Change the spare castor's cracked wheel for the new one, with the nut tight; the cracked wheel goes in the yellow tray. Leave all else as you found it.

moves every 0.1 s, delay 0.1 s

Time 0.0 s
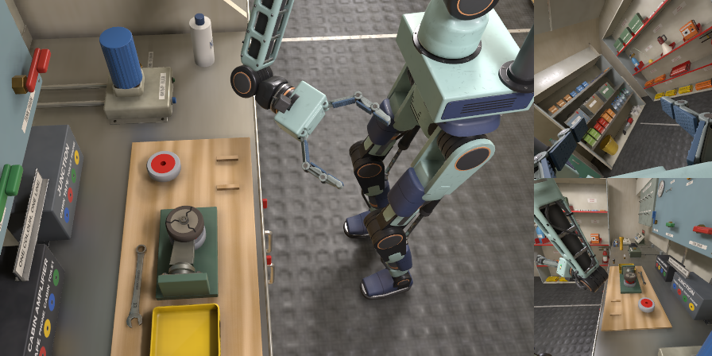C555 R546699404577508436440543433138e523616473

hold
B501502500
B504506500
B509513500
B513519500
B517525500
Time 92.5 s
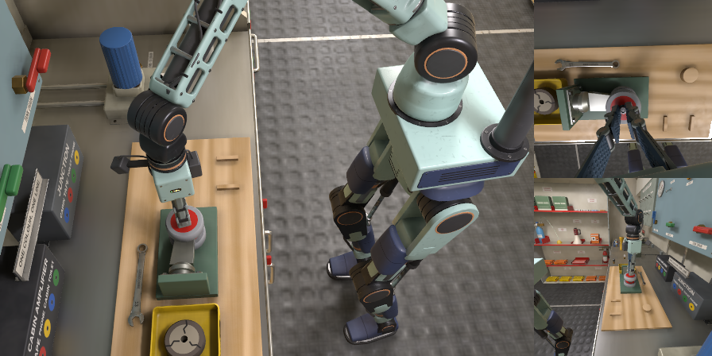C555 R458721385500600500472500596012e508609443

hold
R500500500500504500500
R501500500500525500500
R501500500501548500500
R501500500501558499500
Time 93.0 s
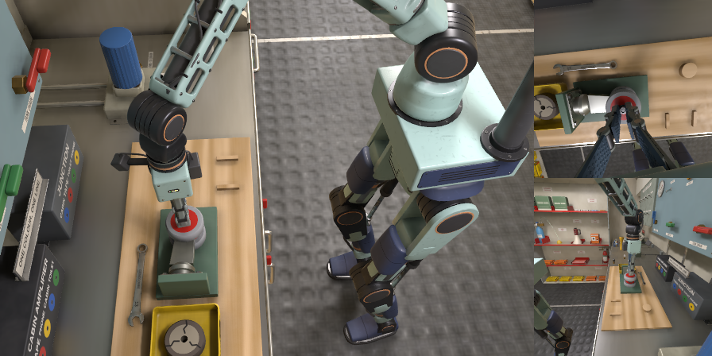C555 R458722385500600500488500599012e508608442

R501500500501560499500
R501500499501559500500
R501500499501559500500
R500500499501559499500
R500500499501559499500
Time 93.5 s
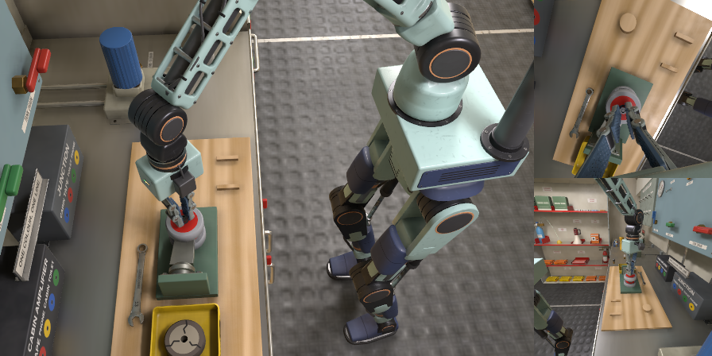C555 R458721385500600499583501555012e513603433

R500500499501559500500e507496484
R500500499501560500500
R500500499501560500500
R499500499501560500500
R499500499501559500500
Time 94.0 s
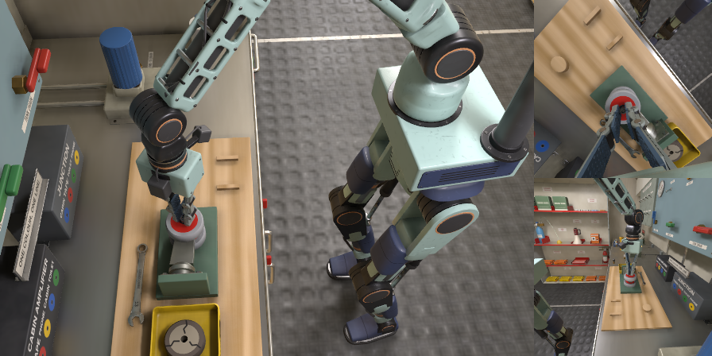C555 R459721385500600499586500449012e517600424

R499500499501560500500
R499500499501560500500
R498500499501560500500
R498500500501560500500
R498500500502560500500
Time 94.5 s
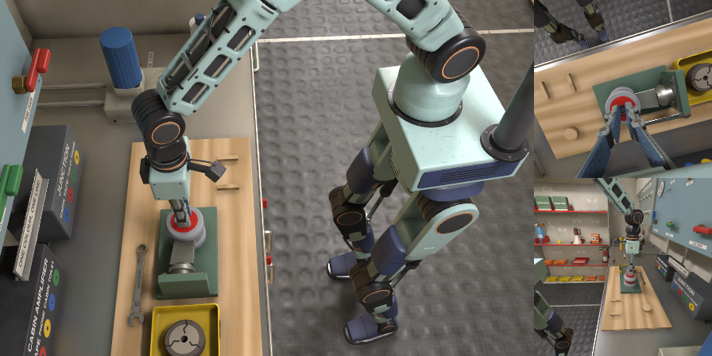C555 R459721385500600499492499400012e521599415

R498500500502559500500
R499500500502559501500
R499500501501559501500
R499500501501560500500
R499500501501559500500
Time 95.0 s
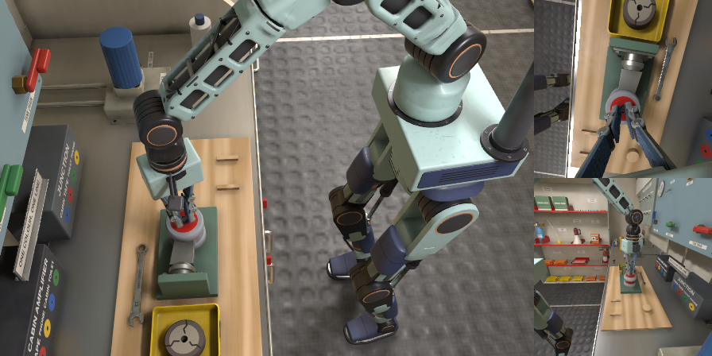C555 R459721384500600499406500465012e526599405

R499500501502559500500
R500500501502560500500
R500500501502560500500e507504484
R500499501501559500500
R500499501501556500500
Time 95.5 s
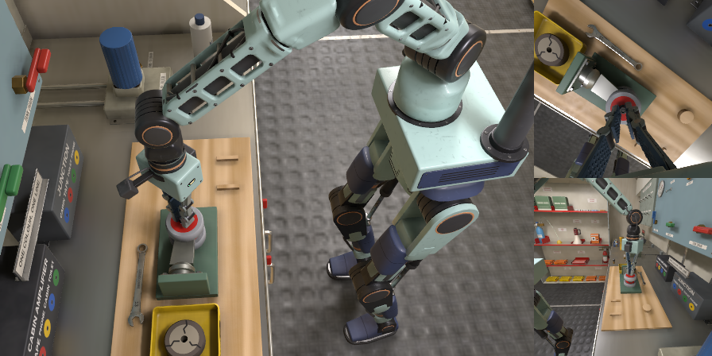C555 R458722384500600499427501568012e529602396

R500499501501535500500
R500499500501513500500
hold
hold
hold
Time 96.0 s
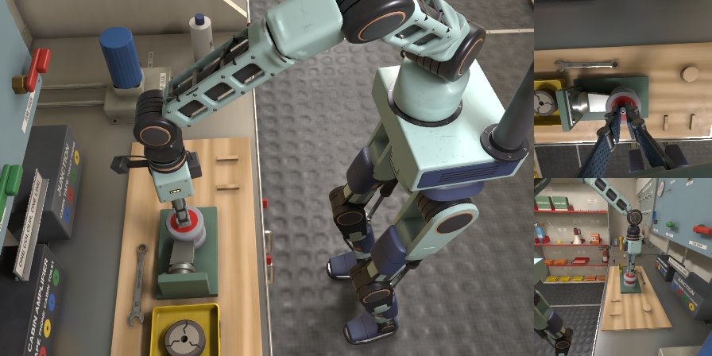C555 R458722384500600500473500596012e531603392

hold
hold
R501498500
hold
hold
R500498500500500500515
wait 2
R501501500
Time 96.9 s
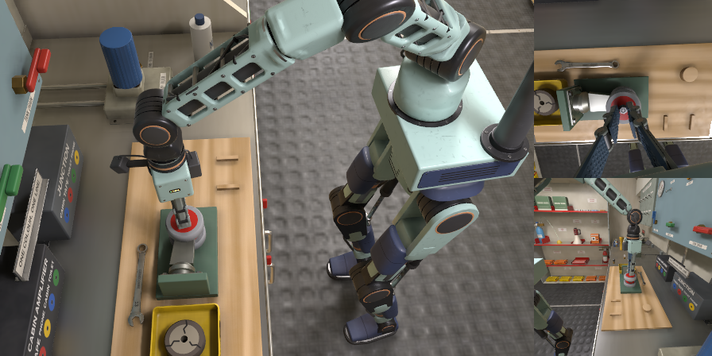C555 R458721384500600499473501596023e531603392

R501501500501486500500
R501500500500462500500
R500500500499447500500
R499500501499441500500
R500500501500441500500
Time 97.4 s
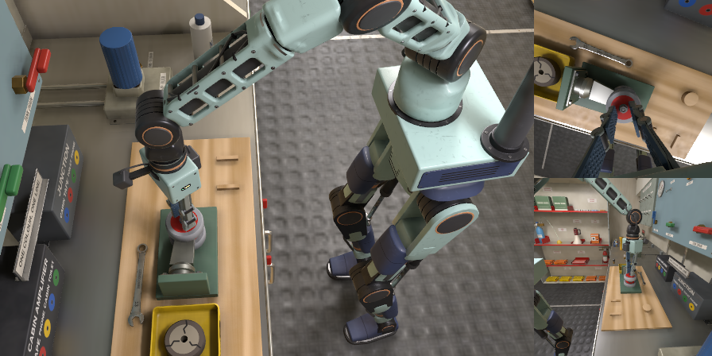C555 R458721384500600500431500573027e530602396

R500500500500441500500
R500500500499440499500
R500500500499440499500
R500500500499441500500
R500500500499440500500
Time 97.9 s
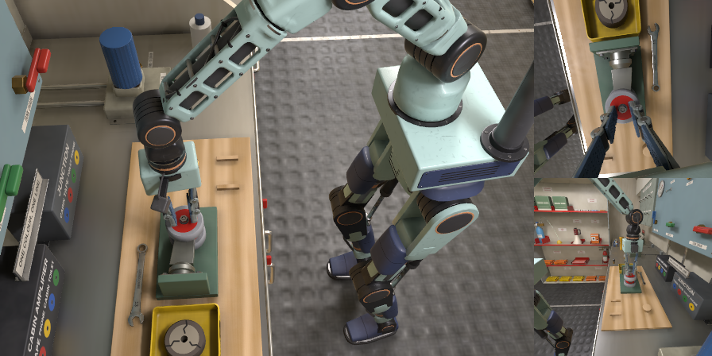C555 R458721385500600500405500470027e526599405

R500500500499440500500
R500500500500441500500
R500500500500440500500
R500500500499440499500
R500500500499441499500
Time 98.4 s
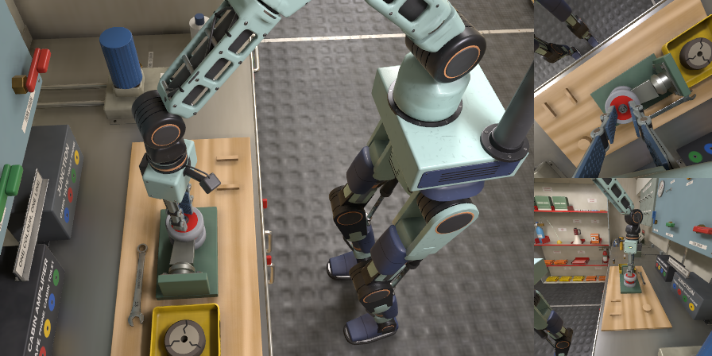C555 R458721385499600500486500401027e522599414

R500500500499440500500
R500500500499441500500
R500500500500441500500
R500500500500441500500
R501501500499440500500
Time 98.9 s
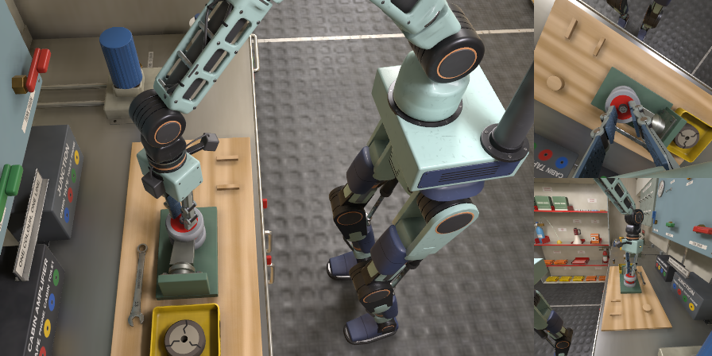C555 R458721385500600500583500444027e518600423

R500501501499440500500
R499500500499440500500
R499500499500441500500
R500500500500441500500
R500500500499440500500
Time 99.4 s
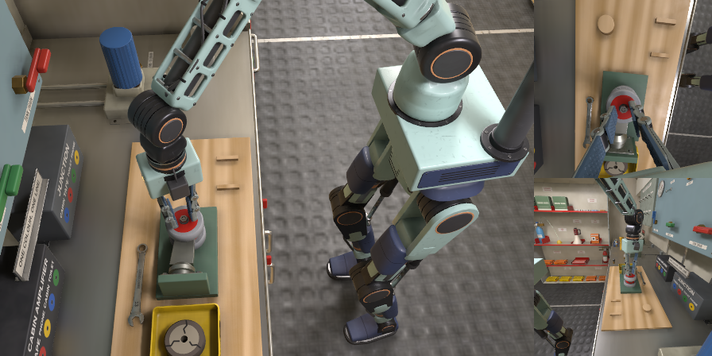C555 R458722385500600500587500550027e513603432

R501500501499441500500
R500500500499441500500
R500500500500440500500e490514519
R500500500500454500473
R500500500500478500500
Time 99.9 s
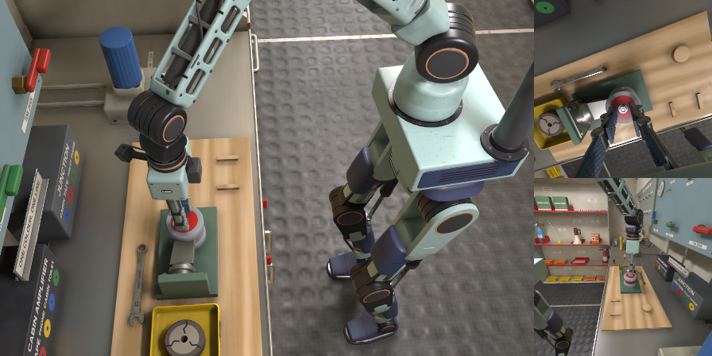C555 R458721385500600500492500600027e508608442

R500500499500494500500
hold
R500500500
hold
hold
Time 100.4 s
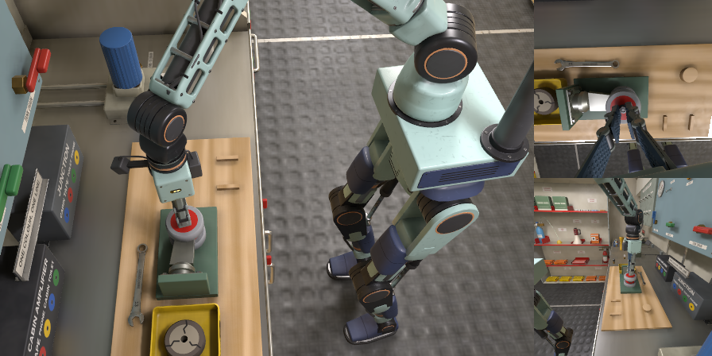C555 R458721385500600500472500596012e507610443

hold
R500500500500513500500
R500500500500535500500
R500501500500551500500
R500501500500556500500
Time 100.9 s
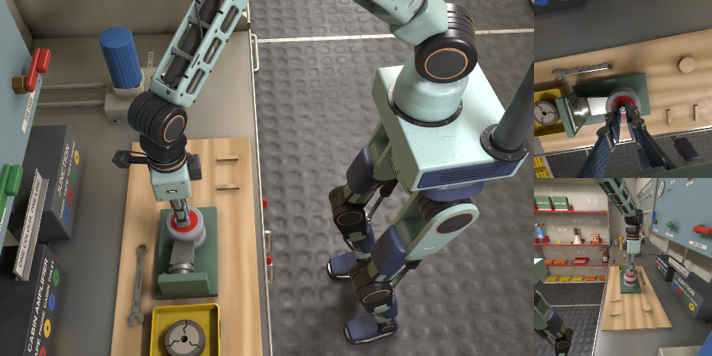C555 R458721385500600500496500600012e509608442

R500501500501556500500
R500501499501556499500
R500501499501556500500
R500501499501556500500
R500501499501555500500
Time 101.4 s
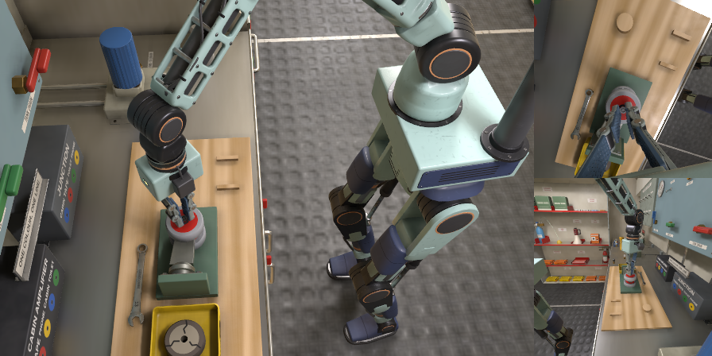C555 R458721385500600500585500553012e513603433

R500501499501556500500
R500501499501555500500
R499501499501556500500
R499501499501556500500
R499501499501556500500
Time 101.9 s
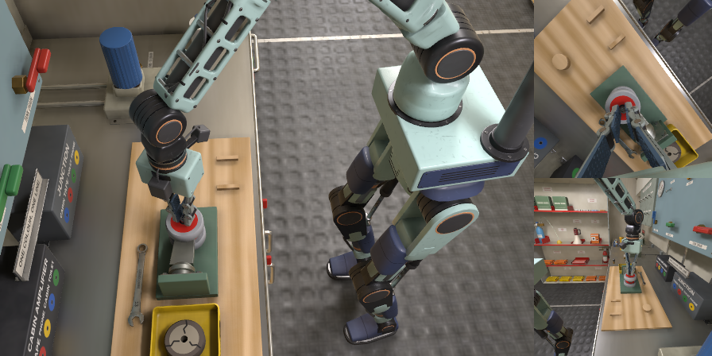C555 R458721385500600500588500453012e517600424

R499501499501556500500
R499501499501556500500
R499501499501557500500
R499501500501555500500
R499501500501556501500
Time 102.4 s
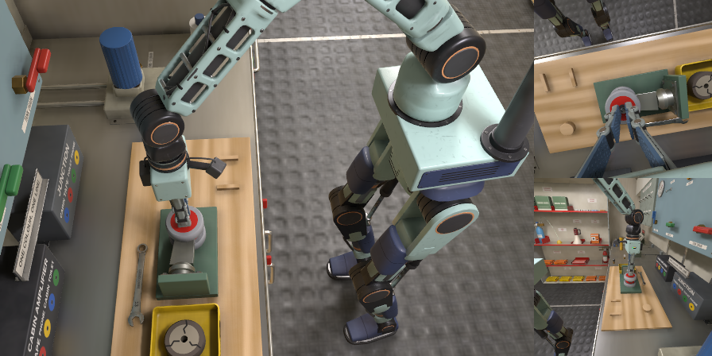C555 R459721385501600499502499400012e521599415

R499501500502556501500
R498501500502556500500e505502485
R499501500501556500500
R499501500501556500500
R499501500501555500500
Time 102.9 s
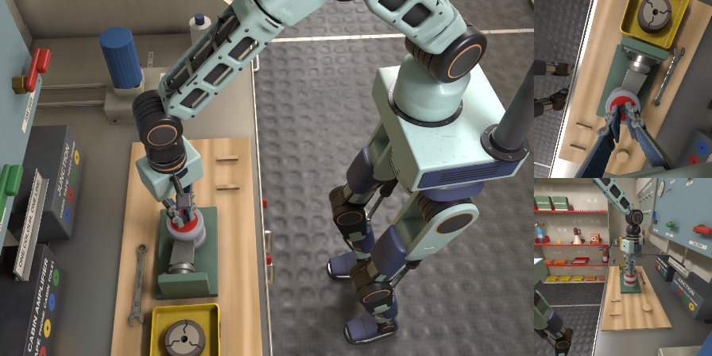C555 R459721384500600500414500449012e525599407

R499501500501556500500
R499501501501556500500
R499501501502555500500
R499501500502555500500
R499501500501544501500
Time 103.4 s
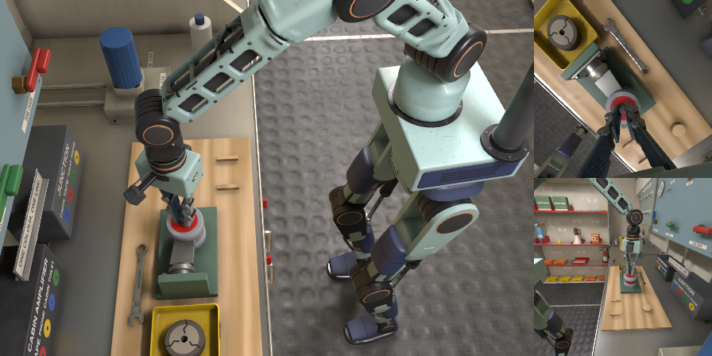C555 R458722384500600499413501549012e528601398

R499500500501522501500
hold
hold
R499500500500500500515
hold
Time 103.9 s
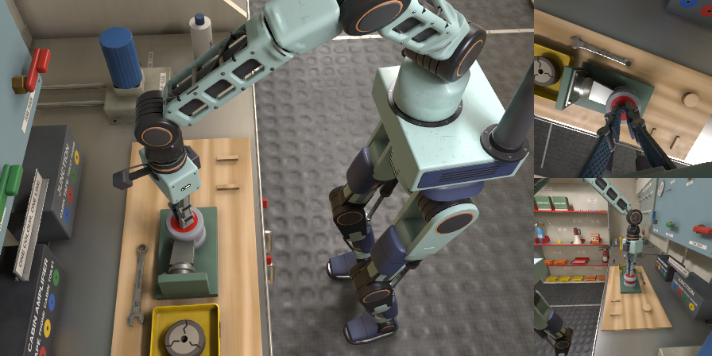C555 R458722384500600500439500579012e530602395

hold
hold
R501500500500499500500
R500494500500498500500
R498487499500496500505
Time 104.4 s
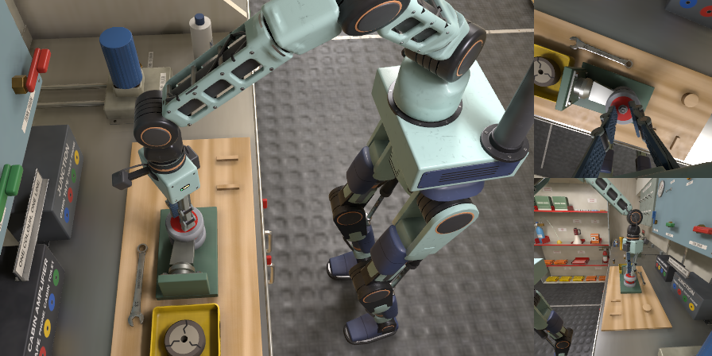C555 R458721384500600500439500579027e530602395

R491482493500487500500
R482482486500477500513
R471488478500468500500
R463496472500462500510
R462504471500461500500
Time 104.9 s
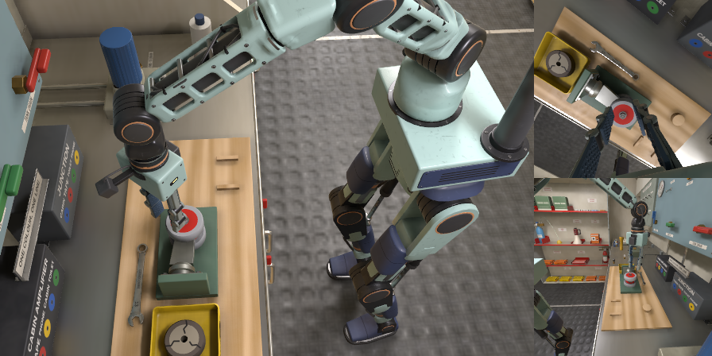C555 R451713379500600500416500555041e527604396

R466511474499463500503
R476521482499472500500
R486529490499482500500
R494527495499491501500
R499519498
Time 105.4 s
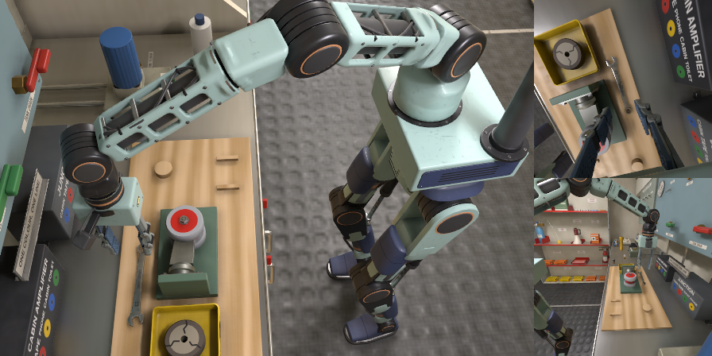C555 R435721367501600501400501500050e513622395

R501510500
hold
R500500500
hold
hold
hold
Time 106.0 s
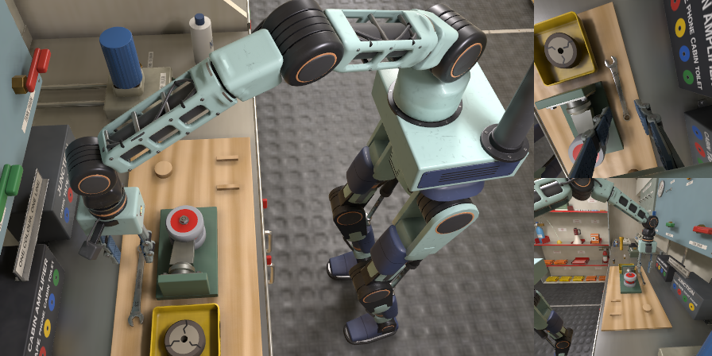C555 R435727367500600500400500497050e512624394

hold
R500501500
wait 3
R500502501500500500494
R500506502500500500474
R501512504
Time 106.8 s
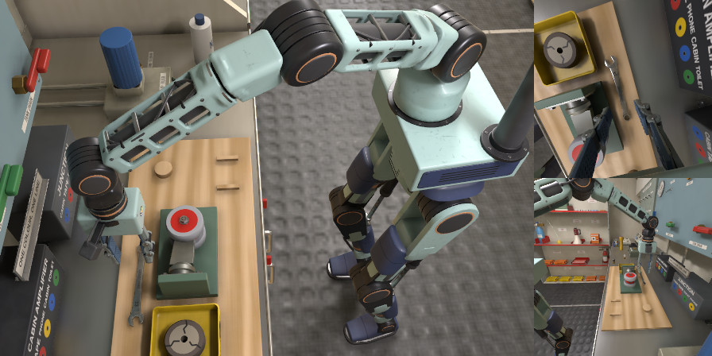C555 R435728367500600500400500497045e512624394

R501517505500499500500
R501522504
R501525502
R501523501
R500518500
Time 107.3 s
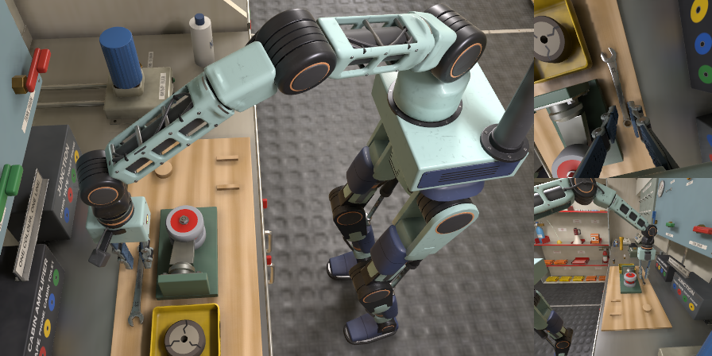C555 R436739369500600500400500496024e510628394

R500511500
R500506500
hold
hold
R500503500500500499490
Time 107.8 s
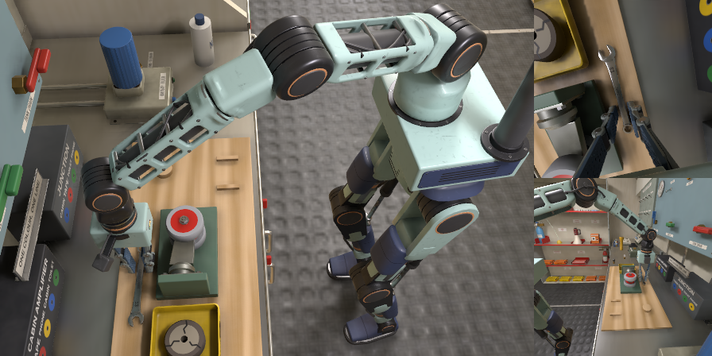C555 R435742369499600500400499496024e509631393

R500503500500500499490
R501503500500500500477
hold
hold
hold
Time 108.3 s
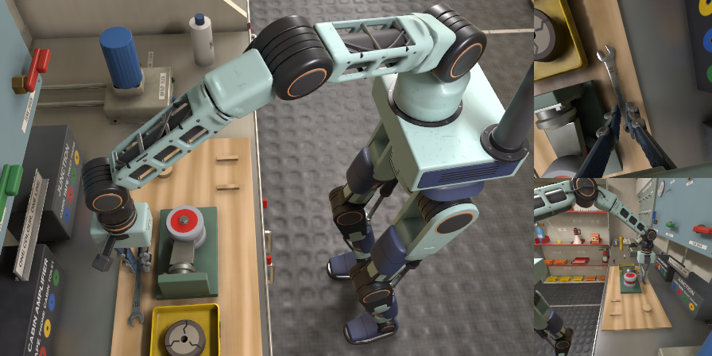C555 R435742369499600500400499496012e509631393

hold
hold
hold
hold
R501500500
R501497500
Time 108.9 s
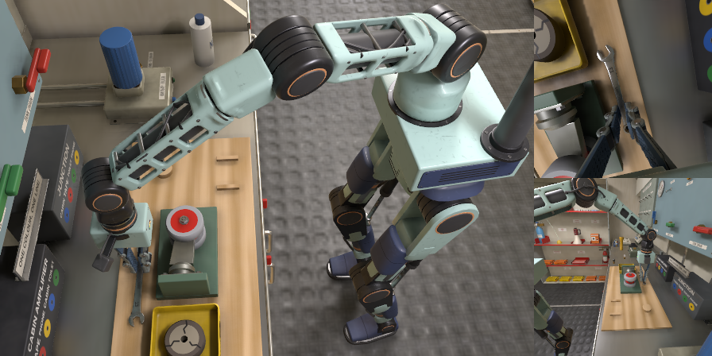C555 R435742369499600500400499497012e509631393

R500489500500499499500
R500479500500498499500
R499467501500492500500
R499459503500485500500
R499455507500478500500
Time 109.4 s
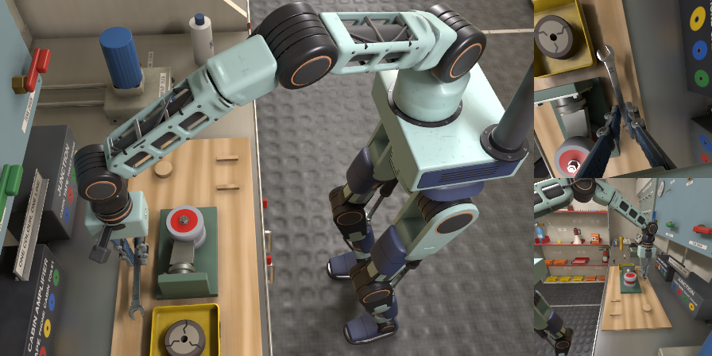C555 R435732369500600500401500488012e510626395

R498456512500472500500
R498466521500470499500
R497477531500470499500
R496490539499471499500
R496499541499474500500
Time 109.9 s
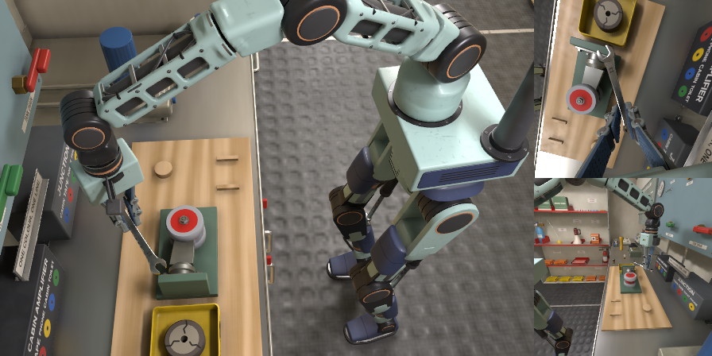C555 R434714380500600500420500439012e513614404

R497504531500481500500
R498503518500488500500
R499502508501494500500
hold
hold
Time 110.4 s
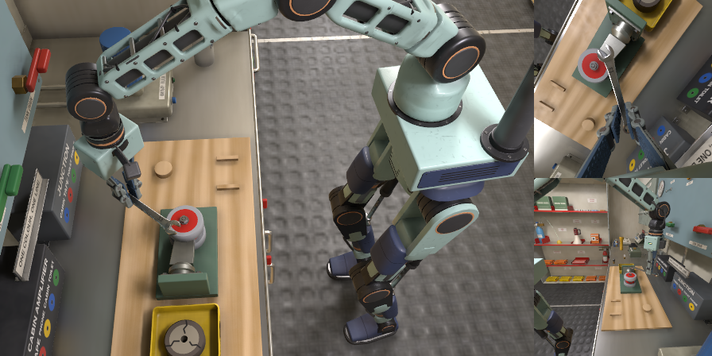C555 R433715392500600500439500421012e511611412

hold
R499502506
R498505512
R496508520499500500500
R495510524499499500500
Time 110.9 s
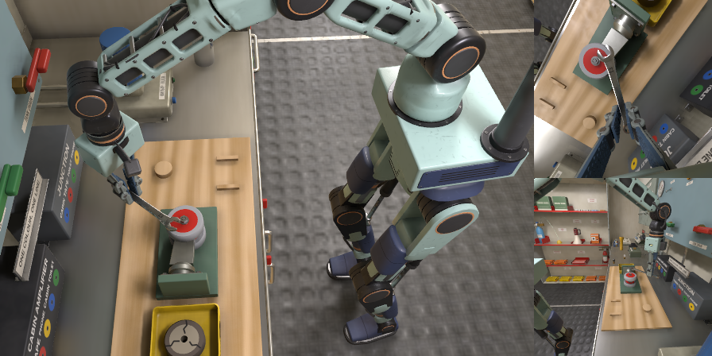C555 R432716396500600500439500421012e511611413

R496510521
R499509513
R502507504
R504504499
R504501498
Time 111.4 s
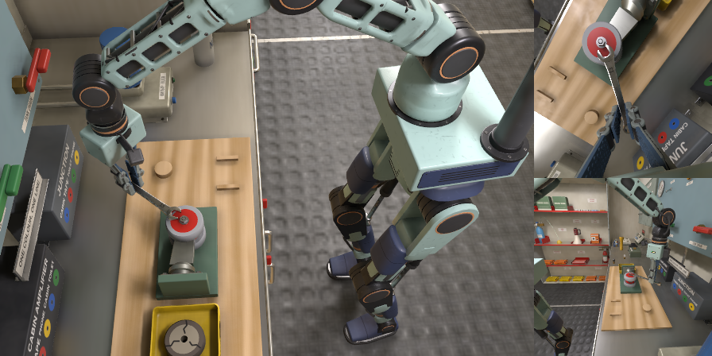C555 R432721403500600500439500420012e509612417

R504500498
R503500499
R502500498
R503500498
R505500498
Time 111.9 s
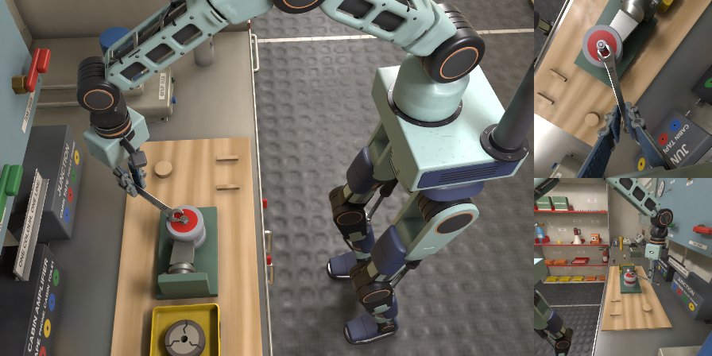C555 R433721402499600500439499421012e510611417

R507500498
R507500498
R506500499500500499500
R504500499
R502500500
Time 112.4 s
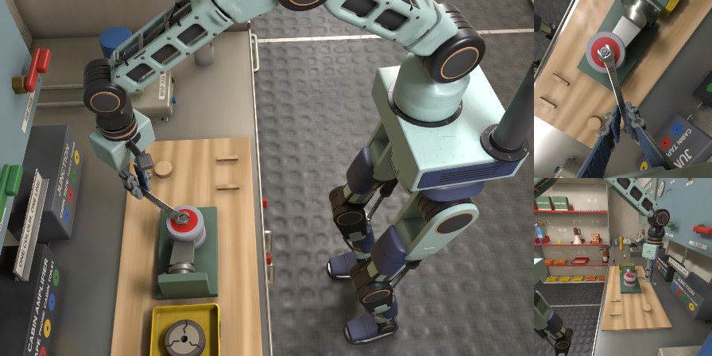C555 R436722401500600500439500421012e511609416

hold
hold
R503500503500503500500
R505500505501506500500
R507499507501509500500
R508500508501511500500
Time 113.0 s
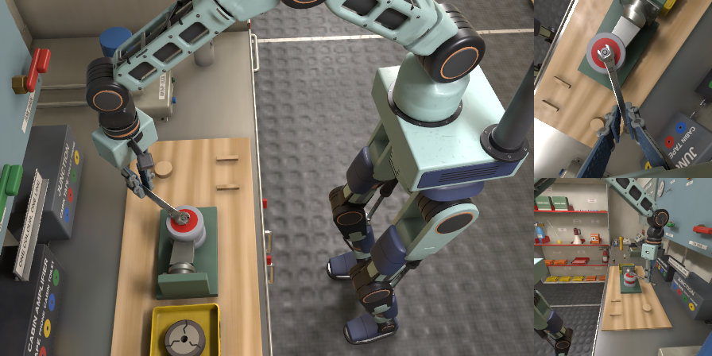C555 R437722402500600500434500424012e512608416

R510500509500513499500
R511500509500513499500
R511499508501512499500
R511499508501512499500
R509499506501510499500
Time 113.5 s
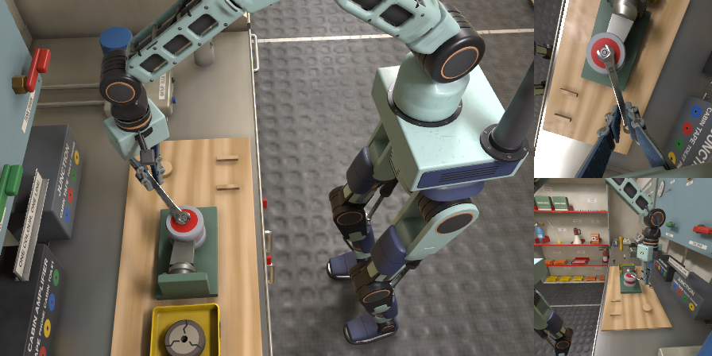C555 R441722407499600499419499442012e515604416

R508500505501508499500
R507499504501507499500
R507500504500507499500
R507500504500506499500
R507499503501506499500
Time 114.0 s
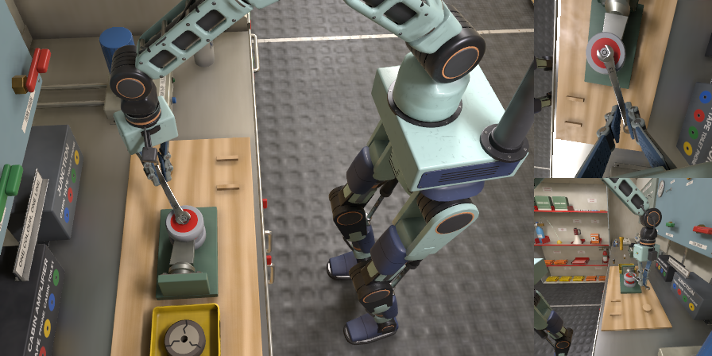C555 R445722409499600499411499455012e517602416

R506499503501505499500
R506499503500505499500
hold
R506500503
R506500502501504498500
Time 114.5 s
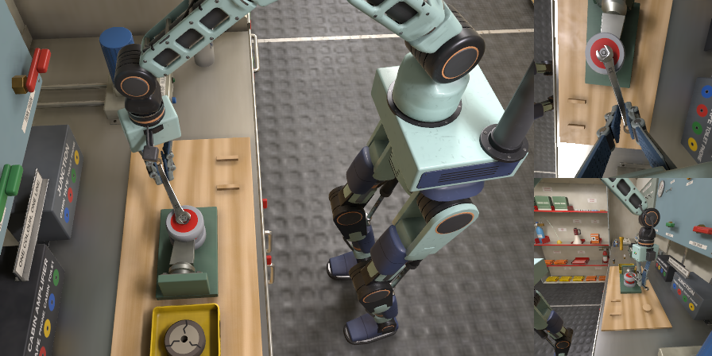C555 R446722410498600499409498459012e519601416

hold
hold
R504500502500502498500
R502500501500500498500
R498499502500497498500
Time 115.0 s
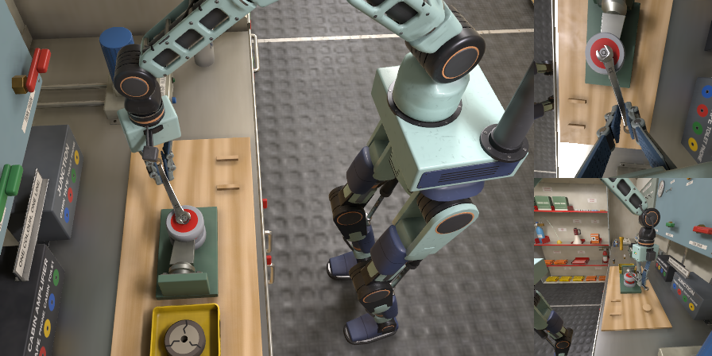C555 R446722410499600500409499459012e518601416

R494497504500496499500
R490490505
R491484502500500500500
R492482487500504500500
R492484470500508500500
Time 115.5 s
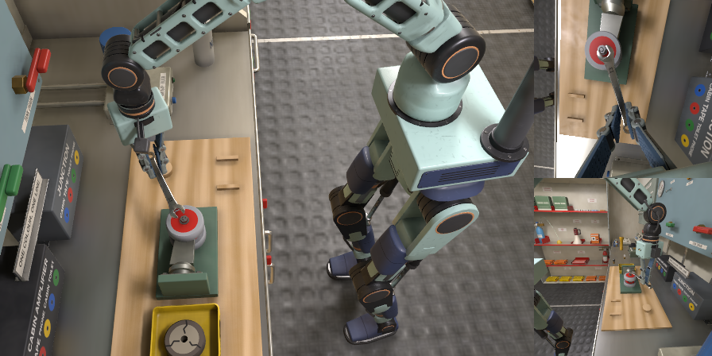C555 R443717411500600500410500457012e517602417

R492490455501512500500
R491497447501513500500
R491500445500514500500
R491502446499514501500
R492506450500513501500
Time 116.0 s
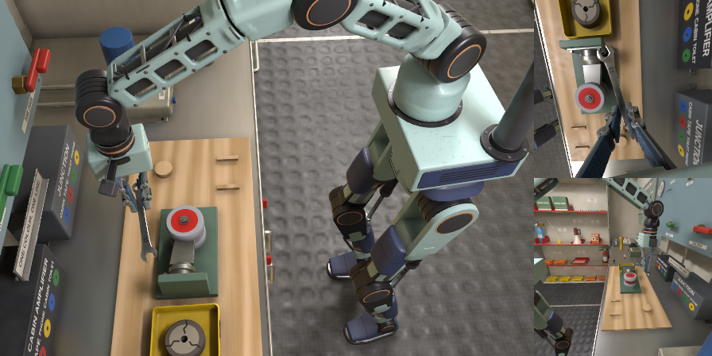C555 R438713385501600500402501479012e516609405

R493513458500512500500
R495528473499510500500
R498542488499506501500
R500548496499503501500
R500546499
